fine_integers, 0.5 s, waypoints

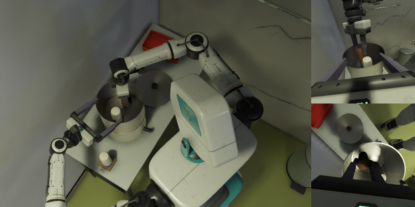R 495 -32 253, 1 0 -100, -83 56 0, 45. L 471 81 300, 8 -94 -34, -100 -9 0, 128. Base. Camera -65 289 1696, 28 -25 -93, -68 -73 -1
49510,-3188,25335,-14723,27702,-49,4469,47112,8142,29976,15325,-14055,10812,12788,0,0,0

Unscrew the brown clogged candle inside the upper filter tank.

49651,-3166,25235,-14710,27745,61,5669,47012,8182,28420,15594,-14324,10569,12800,-35,-5,3
